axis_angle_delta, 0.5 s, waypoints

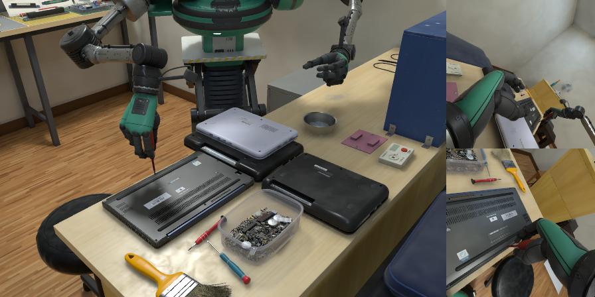R 531 -235 88, -19 0 -98, 92 -34 -18, 9, tips 15 33 124, 23 58 125, 6 56 125, -10 43 56, -22 42 51. L 362 212 207, 37 -93 -2, -93 -36 -3, 42, tips 15 -18 124, 23 -75 126, 6 -75 125, -10 -40 66, -21 -39 60. Base. Camera 1373 -137 584, -85 8 -51, 11 99 -2

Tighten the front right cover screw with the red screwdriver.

right position: -0.1 0.0 -0.4; rotation: 0.07 0.07 1.00 6.2; gripper: 0.1; thumb: 0.4 2.0 -0.7; index: -0.2 -1.2 -0.4; middle: 0.0 -0.4 -0.2; ring: 0.0 0.0 0.0; little: 0.0 0.0 0.0
left position: 0.1 0.0 0.0; rotation: 0.26 0.96 -0.02 0.1; gripper: 4.2; thumb: 0.0 0.0 0.0; index: 0.0 0.0 0.0; middle: 0.0 0.0 0.0; ring: 0.0 0.0 0.0; little: 0.0 0.0 0.0
